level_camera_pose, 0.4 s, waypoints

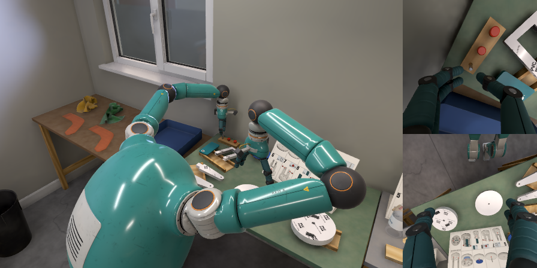R 166 598 714, 0 100 0, -56 0 83, 126, tips 0 -75 146, 12 74 147, -12 74 147. L 100 785 1315, 0 100 0, -16 0 -99, 23, tips 0 20 145, 12 -20 147, -12 -20 147. Base. Camera 855, -1 52 85, 100 2 0
R541650428500600500444500583126t500500500i500500500m500500500 L525696579500600500484500401023t500500500i500500500m500500500 B500500500

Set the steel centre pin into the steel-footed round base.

R542650428 L525703578500600500484500401023
